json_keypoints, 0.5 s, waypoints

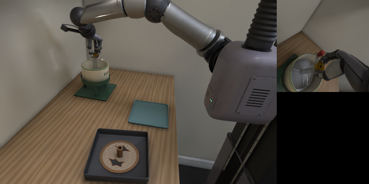R 587 -308 1066, 0 -1 -100, -28 -96 1, 24, tips 12 21 105, 20 57 105, 5 57 105, -8 36 47. Base. Camera 329 475 1359, 4 -85 -52, -99 -9 7
{"arm": {"points": [587.2, -307.1, 1185.7, 593.3, -286.7, 1065.6, 581.1, -328.8, 1065.8], "thumb": [12.5, 20.6, 104.7], "index": [19.9, 57.1, 105.0], "middle": [5.1, 56.9, 105.3], "ring": [-8.3, 36.0, 47.0]}, "base": [0.0, 0.0, 0.000]}

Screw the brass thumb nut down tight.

{"arm": {"points": [586.6, -307.5, 1185.4, 573.6, -284.9, 1065.4, 599.5, -330.9, 1065.5], "thumb": [12.9, 15.9, 103.8], "index": [20.0, 61.4, 105.1], "middle": [5.0, 61.1, 105.4], "ring": [-8.3, 35.1, 47.6]}, "base": [0.0, 0.1, 0.000]}
